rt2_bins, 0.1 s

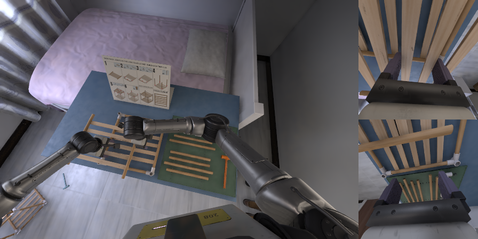R 377 135 177, 0 0 -100, 93 -37 0, 84. L 377 370 103, 0 0 -100, -92 38 0, 70. Base. Camera 215 -10 783, 36 -6 -93, -17 -98 0

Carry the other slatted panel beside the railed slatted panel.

0 128 128 128 128 128 128 26 119 110 131 129 127 129 91 128 128 128
